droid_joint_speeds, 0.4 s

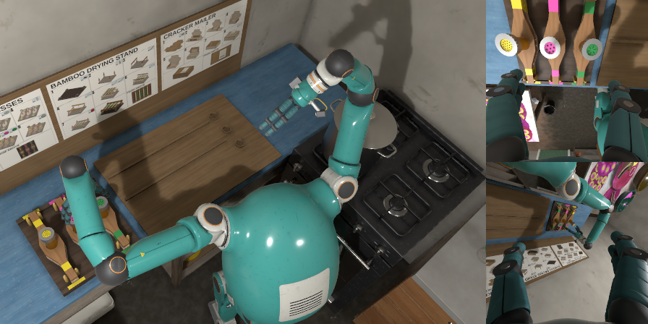R joints 169 53 -50 80 -37 93 154, 182 37 636, 0 67 -75, -64 58 51, 126, tips 0 -75 146, 12 74 147, -12 74 147. L joints 116 133 -78 104 -71 105 -73, 289 567 243, 0 -1 -100, 30 -95 1, 126, tips 0 75 146, 12 -74 147, -12 -74 146. Torso joints 400. Base. Camera -459 524 1600, 46 -31 -83, -37 -92 13

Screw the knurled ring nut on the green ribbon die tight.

done
